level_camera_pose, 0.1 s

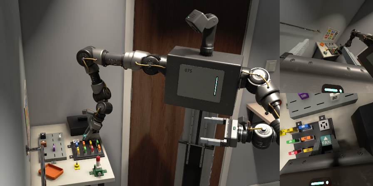R -265 1055 1735, -50 86 -14, -27 -1 96, 29. L 282 656 1164, -96 7 27, 25 -22 94, 110. Base. Camera 1108, 2 40 92, 100 -5 0
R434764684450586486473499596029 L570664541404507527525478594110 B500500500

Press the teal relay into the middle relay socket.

R433768683452587486472500596000
